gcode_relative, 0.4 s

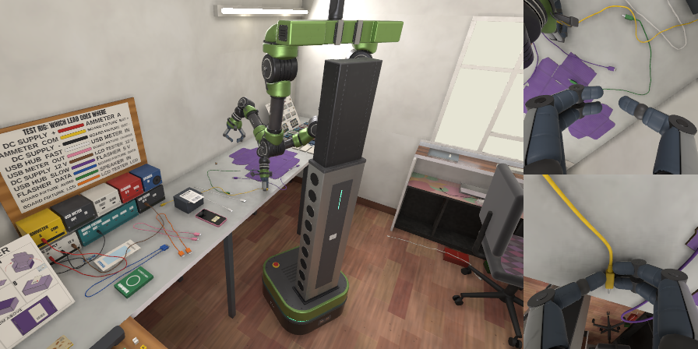R 283 162 798, 0 -7 -100, 87 -49 3, 7, tips 0 -14 127, 12 11 129, -12 10 131. L 465 280 1071, 0 0 -100, 40 92 0, 19, tips 0 19 129, 12 -18 131, -12 -18 131. Base. Camera -992 860 1757, 76 -40 -50, -46 -89 2

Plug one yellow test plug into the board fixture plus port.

T1 G91 G1 X0.0 Y0.0 Z0.0 A0.0 B0.0 C0.0 S0.0
T1 M100 (thumb) 0.0 3.3 -2.2
T1 M100 (index) 0.0 -2.6 -1.1
T1 M100 (middle) 0.0 -2.6 -2.1
T2 G91 G1 X0.0 Y0.0 Z0.0 A0.0 B0.0 C0.0 S19.3
